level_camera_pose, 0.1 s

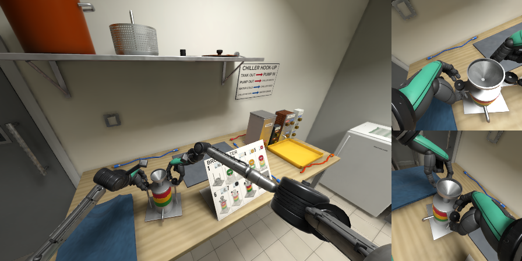R -103 494 442, -20 94 -27, -84 -2 54, 35, tips 15 21 124, 24 72 125, 6 72 125, -10 40 66, -21 38 58. L -235 494 418, 31 94 16, 41 1 -91, 35, tips 15 -22 124, 23 -72 125, 6 -71 125, -10 -40 64, -22 -40 58. Base. Camera 683, 0 46 89, 100 0 0
R474623360480594473416498554035t500500500i500500500m500500500r500500500l500500500 L441624354531594516541501409035t500500500i500500500m500500500r500500500l500500500 B500500500

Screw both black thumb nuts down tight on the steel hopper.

R474623360480594473416498555035i500499500 L441624354531594515541501409035t500501500r500500501l500501501
